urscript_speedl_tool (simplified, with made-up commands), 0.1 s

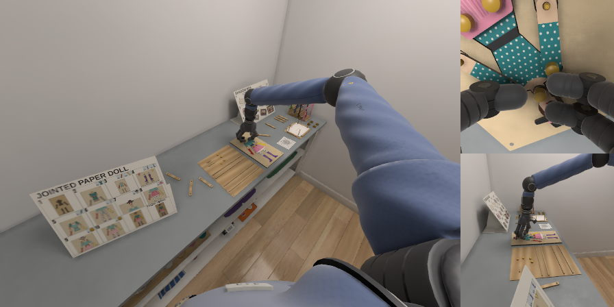R 117 714 886, -2 99 17, -99 0 -14, 16, tips 0 -21 159, 15 17 158, -15 18 160. Base. Camera 735, 0 69 72, 100 0 0

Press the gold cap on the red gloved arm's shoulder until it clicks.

speedl(in_tool([0.000, 0.000, 0.000, 0.00, 0.00, 0.00]), a=5)
rq_move(227)
set_thumb([0.000, 0.000, 0.000])
set_index([0.000, 0.000, 0.000])
set_middle([0.000, 0.000, 0.000])
set_base([0.000, 0.000, 0.00])
